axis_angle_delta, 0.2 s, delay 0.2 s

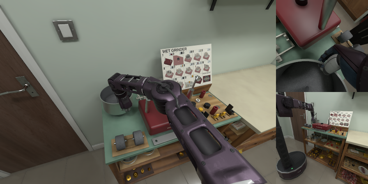R 593 45 922, 54 14 -83, -69 -49 -53, 8, tips 11 35 100, 17 52 106, 2 59 107, -11 57 103, -23 47 91. Base. Head -2 40. Camera 141 -4 1400, 76 -3 -64, -4 -100 0

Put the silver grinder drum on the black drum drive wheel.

position: -0.1 -0.2 1.3; rotation: 0.59 -0.81 -0.07 2.3; gripper: 0.0; thumb: 0.5 2.1 -1.1; index: 0.0 -2.3 -1.0; middle: 0.1 -1.6 -0.6; ring: 0.1 -0.8 -0.2; little: 0.1 -0.2 -0.1
base: 0.0 0.0 0.0
